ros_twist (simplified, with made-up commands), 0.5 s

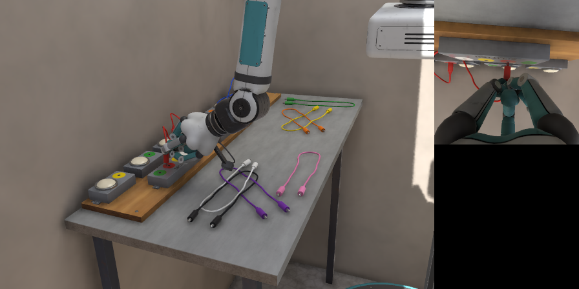R 589 298 81, 84 -1 -54, 42 64 64, 21, tips 0 22 114, -5 5 130, 2 11 144, 15 -17 85, -9 -1 145. Base. Camera 78 1074 473, 41 -83 -38, -91 -42 -5

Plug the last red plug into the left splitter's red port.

twist: {linear: {x: 0.002, y: 0.001, z: 0.011}, angular: {x: 0.00, y: 0.00, z: 0.00}}
gripper: {position: 0.018}
thumb: {thumb_x: 0.000, thumb_y: 0.000, thumb_z: 0.000}
index: {index_x: 0.000, index_y: 0.000, index_z: 0.000}
middle: {middle_x: 0.000, middle_y: 0.000, middle_z: 0.000}
ring: {ring_x: 0.000, ring_y: 0.000, ring_z: 0.000}
little: {little_x: 0.000, little_y: 0.000, little_z: 0.000}
cmd_vel: {linear: {x: 0.000, y: 0.000}, angular: {z: 0.000}}
